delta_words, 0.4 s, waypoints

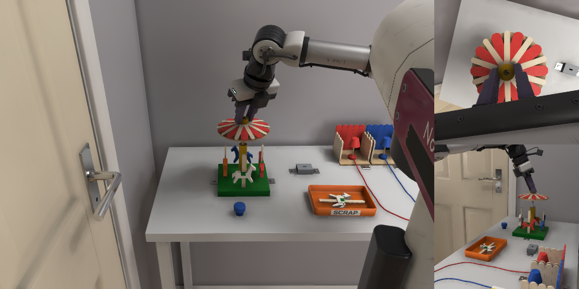R 62 380 838, -20 91 37, 88 0 47, 25. Camera 1383, -1 48 88, 100 2 0

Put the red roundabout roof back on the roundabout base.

R down 28 close 25
